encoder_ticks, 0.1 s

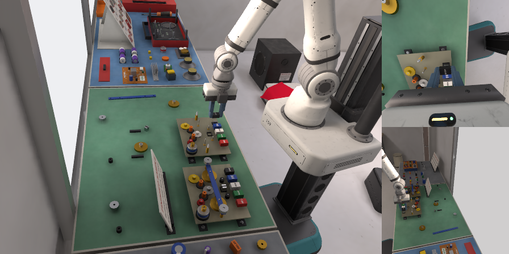R joints 20 17 140 0 24 -99, 368 -111 74, -1 0 -100, -98 18 1, 27. Torso joints 531. Base. Camera 852 659 730, -35 -69 -63, -92 37 10
2273,2238,3644,2044,2317,921,27,531,0,0,2048

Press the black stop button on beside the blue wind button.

2270,2258,3654,2043,2287,931,1,531,0,0,2048
